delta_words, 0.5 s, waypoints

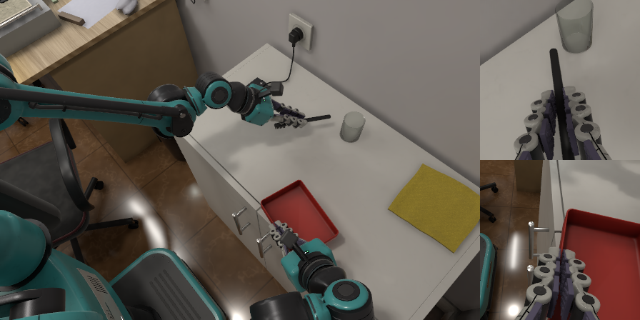R 10 709 218, -37 64 67, 88 0 48, 1. L 77 713 509, 75 65 12, 16 -1 -99, 10. Camera 775, -9 87 49, 99 10 0

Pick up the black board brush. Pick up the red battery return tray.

R left 108 down 14 near 36 ccw 12 close 1 L left 70 near 94 cw 21 tipright 2 close 10
